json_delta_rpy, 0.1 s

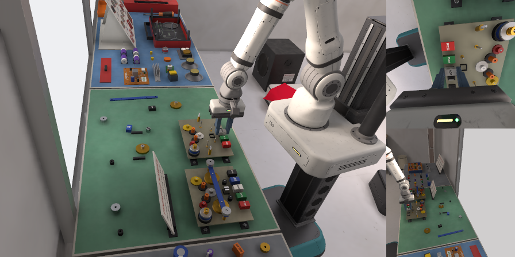R 377 -52 51, -1 0 -100, 98 -18 -1, 27. Base. Camera 852 659 730, -35 -69 -63, -92 37 10

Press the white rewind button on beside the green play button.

{"arm": {"position": {"x": -0.1, "y": 0.0, "z": -1.3}, "grip": 0.01}}
